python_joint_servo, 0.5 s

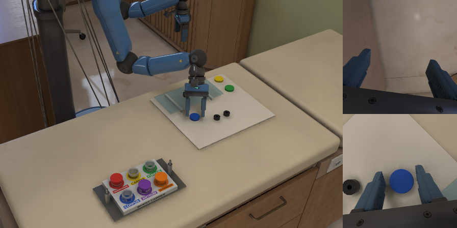R joints 37 11 102 -29 -102 -118, 377 -568 815, -16 -48 -86, -95 30 1, 52. L joints -18 22 93 0 -115 18, 529 67 816, 0 0 -100, 0 100 0, 94. Torso joints 598. Base. Camera -171 -1821 1925, 26 73 -63, 95 -30 4
right.servo_j([0.639, 0.198, 1.787, -0.508, -1.776, -2.060])
right.gripper.move(0.052)
left.servo_j([-0.319, 0.382, 1.623, 0.000, -2.004, 0.319])
left.gripper.move(0.094)
torso.move(0.598)
base.move(0.000, 0.000, 0.000)

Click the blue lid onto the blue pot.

right.servo_j([0.640, 0.189, 1.778, -0.502, -1.752, -2.047])
right.gripper.move(0.012)
